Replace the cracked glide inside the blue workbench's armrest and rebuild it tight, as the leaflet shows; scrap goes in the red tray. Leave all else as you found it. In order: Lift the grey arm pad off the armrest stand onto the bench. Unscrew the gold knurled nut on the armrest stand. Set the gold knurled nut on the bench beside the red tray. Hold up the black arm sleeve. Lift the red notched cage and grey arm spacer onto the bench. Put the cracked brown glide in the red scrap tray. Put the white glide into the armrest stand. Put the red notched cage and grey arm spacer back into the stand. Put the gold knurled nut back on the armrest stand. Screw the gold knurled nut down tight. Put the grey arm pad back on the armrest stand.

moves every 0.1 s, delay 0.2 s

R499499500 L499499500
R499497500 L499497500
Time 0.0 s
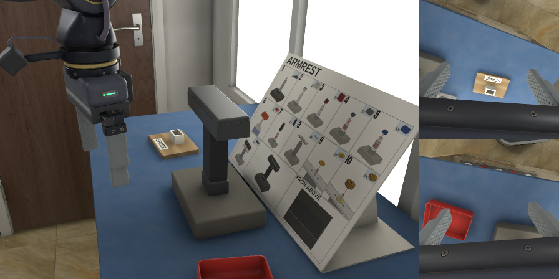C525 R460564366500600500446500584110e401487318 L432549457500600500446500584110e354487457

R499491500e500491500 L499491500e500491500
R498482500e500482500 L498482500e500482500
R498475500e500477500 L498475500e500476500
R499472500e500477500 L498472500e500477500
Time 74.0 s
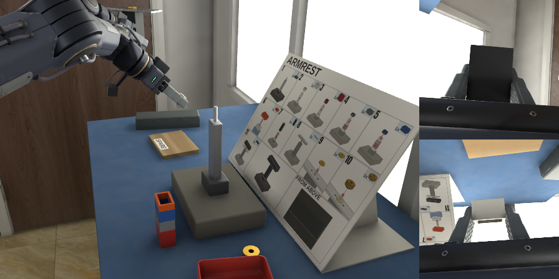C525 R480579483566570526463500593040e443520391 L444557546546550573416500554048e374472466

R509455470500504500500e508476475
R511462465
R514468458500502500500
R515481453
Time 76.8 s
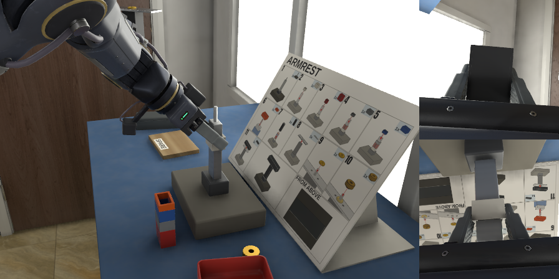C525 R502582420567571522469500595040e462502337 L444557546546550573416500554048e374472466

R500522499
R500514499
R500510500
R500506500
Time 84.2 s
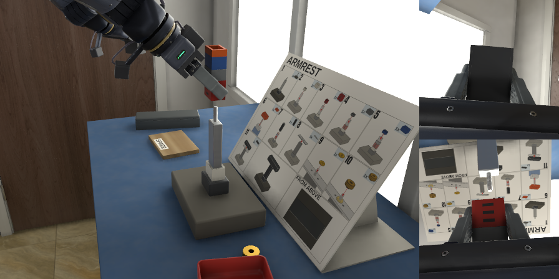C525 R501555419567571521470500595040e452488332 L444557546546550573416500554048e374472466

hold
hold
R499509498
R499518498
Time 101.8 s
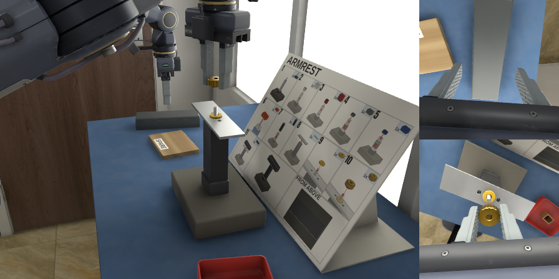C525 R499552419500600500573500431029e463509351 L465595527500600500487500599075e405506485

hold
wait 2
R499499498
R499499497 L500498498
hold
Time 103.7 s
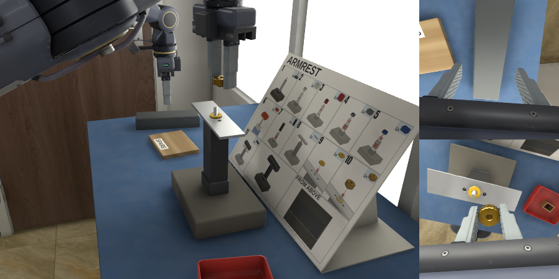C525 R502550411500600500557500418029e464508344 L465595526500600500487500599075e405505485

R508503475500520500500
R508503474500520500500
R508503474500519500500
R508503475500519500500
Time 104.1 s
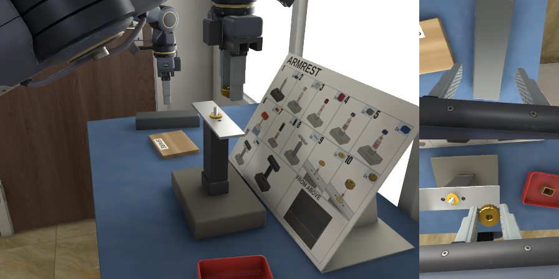C525 R506551401500600500531500405029e465507336 L465595526500600500487500599075e405505485

R508502475500520500500
R507503476500519500500e500502484
R507504476500519500500e500503484
R507506477500519500500
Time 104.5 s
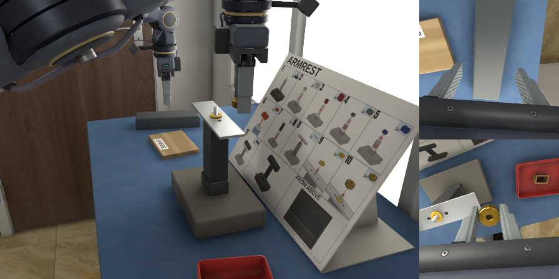C525 R510553391500600500503500400029e464506328 L465595526500600500487500599075e405505485

R506508480500519500500
R505513484500519500500
R504519486500519500500
R502527490500519499500
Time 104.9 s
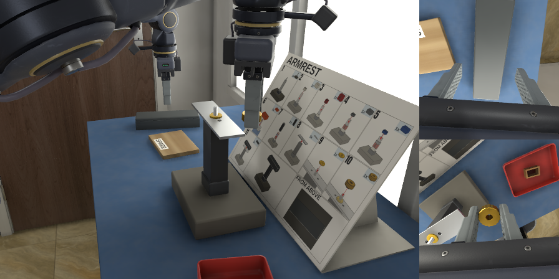C525 R513555382500600500477500403029e464506322 L465595526500600500487500599075e405505485

R501535493500519500500
R500539497500519500500e507516495
R499542499500520500500e508518497
R499542500500520499500e507517498
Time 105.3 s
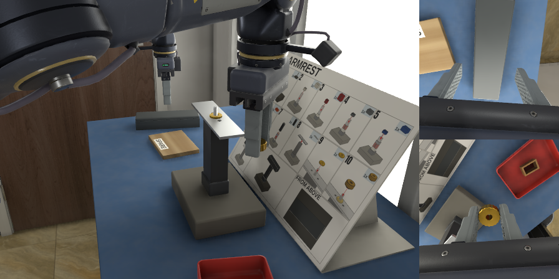C525 R514566378500600500451500413029e464508318 L465595526500600500487500599075e405505485

R499541499500519500500
R499541499500519500500
R499541499500520500500
R499541500500520500500
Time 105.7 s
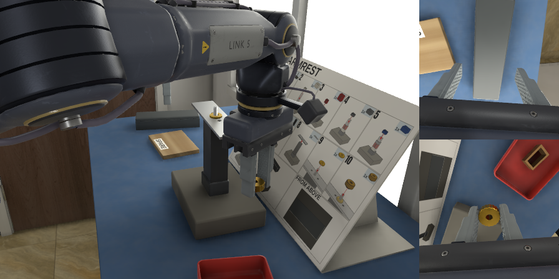C525 R514583378500600500429500429029e467515316 L465595526500600500487500599075e405505485

R499540499501519499500e507520502
R499539499501518499500e507522502
R499537499500517500500
R499527500500513500500
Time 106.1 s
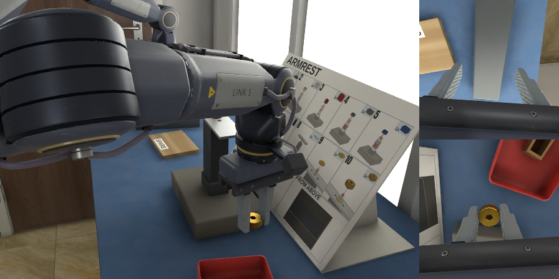C525 R514601378500600500413500452029e469521317 L465595526500600500487500599075e405505485

R499519500500508500500
R499513499
R499510499
R499505499
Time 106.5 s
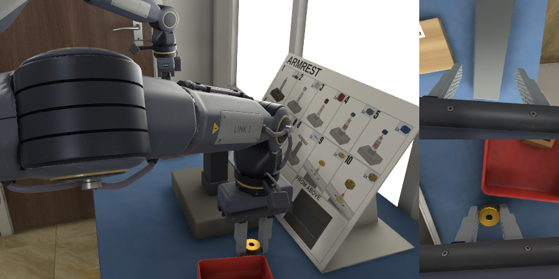C525 R514613378500600500405500469029e471527318 L465595526500600500487500599075e405505485

hold
hold
R499500499500500500517
hold
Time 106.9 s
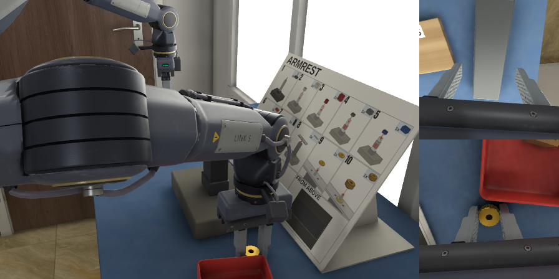C525 R514616378500600500405500470029e472529319 L465595526500600500487500599075e405505485

hold
hold
hold
hold
R500498500
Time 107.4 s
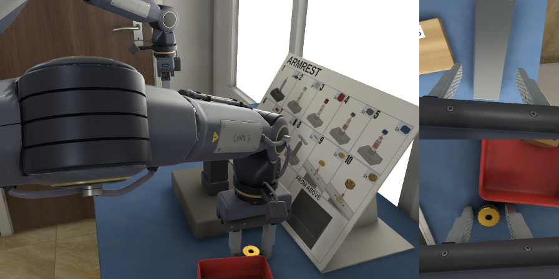C525 R514616378500600500405500470046e471529319 L465595526500600500487500599075e405505485

R500490500
R499478500
R499465500
R499458500e495482498
R499462500
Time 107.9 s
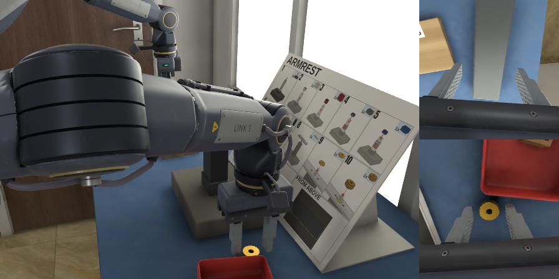C525 R514610378500600500405500470046e471526318 L465595526500600500487500599075e405505485

R499474499
R499487499
hold
hold
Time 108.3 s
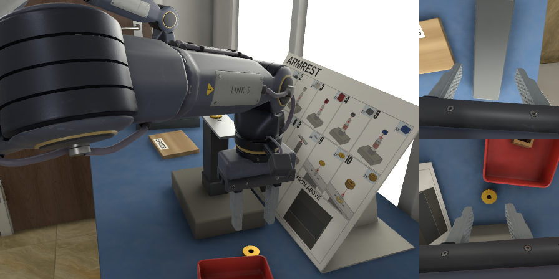C525 R514597379500600500405500470046e469519317 L465595526500600500487500599075e405505485

hold
hold
hold
R499500500
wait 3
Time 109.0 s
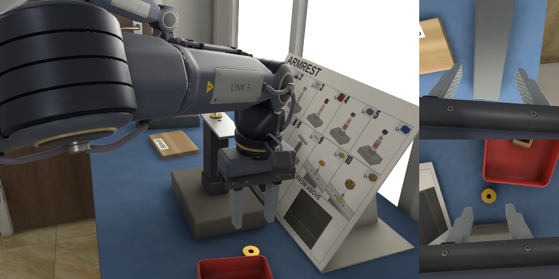C525 R514597379500600500405500470046e469519317 L465595526500600500487500599075e405505485

R499510499
R499521499
R499534499
R500540500
R499535499e506522503
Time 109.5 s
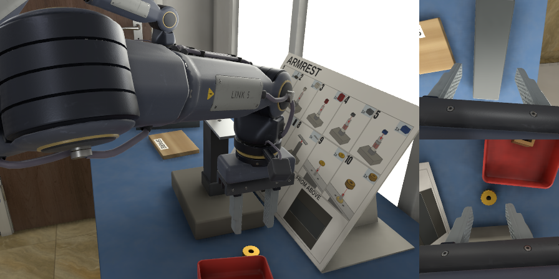C525 R514601379500600500405500470046e469521318 L465595526500600500487500599075e405505485

R499523499e504517501
R499510499
hold
hold
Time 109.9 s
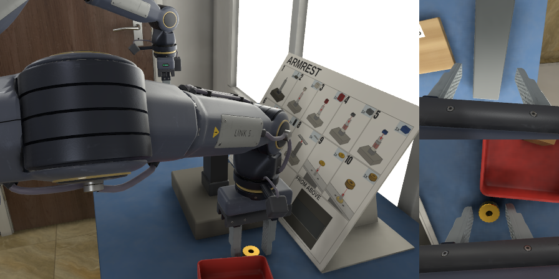C525 R514615379500600500405500470046e471528319 L465595526500600500487500599075e405505485

R499499500500500500460
R499499500500500500460
R499499499500500500460
R499499499
R499499499500500499460
R499499500500500499471
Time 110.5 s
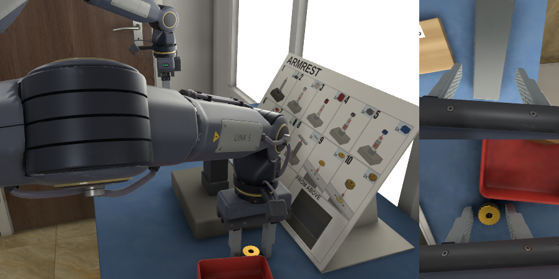C525 R514616379500600500405500470044e472529319 L465595526500600500487500599075e405505485

hold
hold
hold
hold
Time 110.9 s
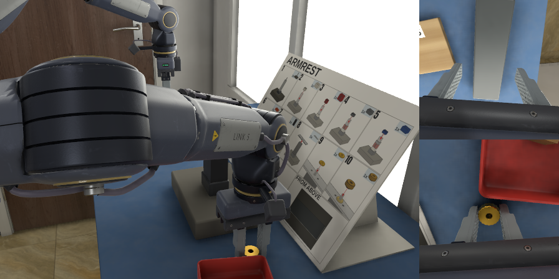C525 R514616379500600500405500470029e472529319 L465595526500600500487500599075e405505485

R499492499500499500500
R499484499500497500500
R499475499500492500500
R499471499500487500500
R499467500500483500500
R499466499500481501500
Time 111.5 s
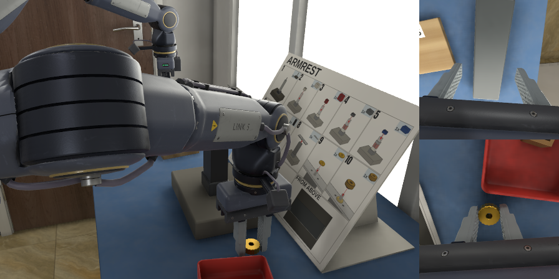C525 R514610379500600500406500465029e471526318 L465595526500600500487500599075e405505485

R499464500500481501500e496490497
R500465499500481500500
R500464499500481500500
R499465499500481500500
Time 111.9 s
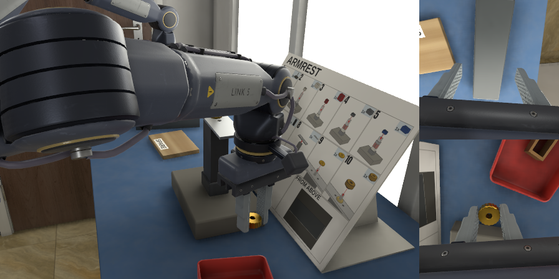C525 R514597379500600500418500442029e469520317 L465595526500600500487500599075e405505485

R499465499500481500500
R499465499500481500500
R500464499500481500500
R499465500500481500500e497493502
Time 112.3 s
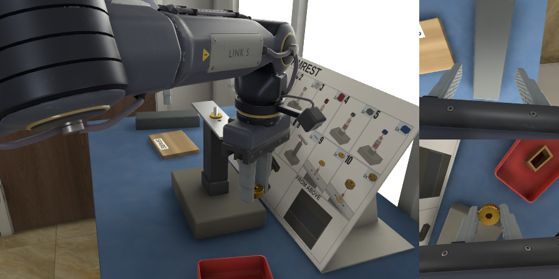C525 R514583379500600500437500422029e467514317 L465595526500600500487500599075e405505485

R499465499500481500500
R499467499500481500500
R498467502500481500500
R497470505500481500500
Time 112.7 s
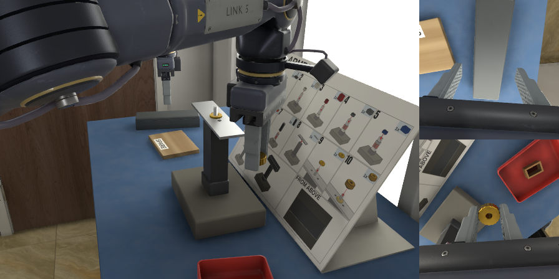C525 R514568379500600500460500408029e465510317 L465595526500600500487500599075e405505485

R496477508500482500500
R495482511500483500500
R493488515500483500500
R491491519500482500500
